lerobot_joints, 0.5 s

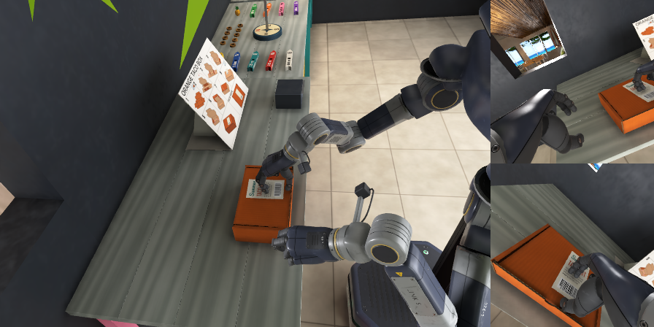R joints 2 52 -41 92 14 -103 40, 533 -16 90, -4 0 -100, 100 4 -4, 49, tips 15 16 125, 24 80 125, 6 80 125, -10 40 66, -21 39 59. L joints 64 53 -45 121 57 -90 29, 470 246 195, 25 -29 -93, -97 -1 -26, 44, tips 15 -17 124, 24 -76 126, 6 -76 125, -10 -40 66, -21 -39 59. Torso joints 461. Base. Camera 453 648 874, 17 -69 -70, -98 -12 -12
{"right_j1.pos": 1.6, "right_j2.pos": 52.0, "right_j3.pos": -40.7, "right_j4.pos": 91.7, "right_j5.pos": 13.6, "right_j6.pos": -103.1, "right_j7.pos": 39.6, "right_grip.pos": 51, "right_thumb_x.pos": 15.0, "right_thumb_y.pos": 16.2, "right_thumb_z.pos": 124.7, "right_index_x.pos": 24.0, "right_index_y.pos": 80.1, "right_index_z.pos": 125.4, "right_middle_x.pos": 5.6, "right_middle_y.pos": 80.4, "right_middle_z.pos": 125.1, "right_ring_x.pos": -10.2, "right_ring_y.pos": 40.1, "right_ring_z.pos": 65.7, "right_little_x.pos": -21.1, "right_little_y.pos": 39.2, "right_little_z.pos": 59.2, "left_j1.pos": 63.9, "left_j2.pos": 53.2, "left_j3.pos": -44.8, "left_j4.pos": 121.5, "left_j5.pos": 56.6, "left_j6.pos": -89.7, "left_j7.pos": 29.4, "left_grip.pos": 46, "left_thumb_x.pos": 14.7, "left_thumb_y.pos": -17.3, "left_thumb_z.pos": 124.4, "left_index_x.pos": 23.6, "left_index_y.pos": -76.2, "left_index_z.pos": 125.6, "left_middle_x.pos": 6.0, "left_middle_y.pos": -76.4, "left_middle_z.pos": 125.2, "left_ring_x.pos": -9.6, "left_ring_y.pos": -40.2, "left_ring_z.pos": 65.8, "left_little_x.pos": -21.3, "left_little_y.pos": -39.0, "left_little_z.pos": 59.4, "t1.pos": 461.2, "forward.pos": 0.0, "left.pos": 0.0, "turn_left.pos": 0.0}

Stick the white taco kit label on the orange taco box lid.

{"right_j1.pos": -0.1, "right_j2.pos": 57.8, "right_j3.pos": -38.0, "right_j4.pos": 77.2, "right_j5.pos": 15.4, "right_j6.pos": -95.1, "right_j7.pos": 35.6, "right_grip.pos": 51, "right_thumb_x.pos": 15.0, "right_thumb_y.pos": 16.4, "right_thumb_z.pos": 124.6, "right_index_x.pos": 24.2, "right_index_y.pos": 81.5, "right_index_z.pos": 125.3, "right_middle_x.pos": 6.6, "right_middle_y.pos": 79.9, "right_middle_z.pos": 126.1, "right_ring_x.pos": -10.3, "right_ring_y.pos": 40.0, "right_ring_z.pos": 65.7, "right_little_x.pos": -20.7, "right_little_y.pos": 39.3, "right_little_z.pos": 59.2, "left_j1.pos": 63.8, "left_j2.pos": 53.3, "left_j3.pos": -44.8, "left_j4.pos": 121.3, "left_j5.pos": 56.6, "left_j6.pos": -89.7, "left_j7.pos": 29.4, "left_grip.pos": 46, "left_thumb_x.pos": 14.8, "left_thumb_y.pos": -17.2, "left_thumb_z.pos": 124.4, "left_index_x.pos": 23.5, "left_index_y.pos": -75.7, "left_index_z.pos": 125.5, "left_middle_x.pos": 6.1, "left_middle_y.pos": -76.0, "left_middle_z.pos": 125.1, "left_ring_x.pos": -9.7, "left_ring_y.pos": -40.5, "left_ring_z.pos": 65.2, "left_little_x.pos": -20.9, "left_little_y.pos": -39.0, "left_little_z.pos": 58.7, "t1.pos": 460.9, "forward.pos": 0.0, "left.pos": 0.1, "turn_left.pos": 0.0}
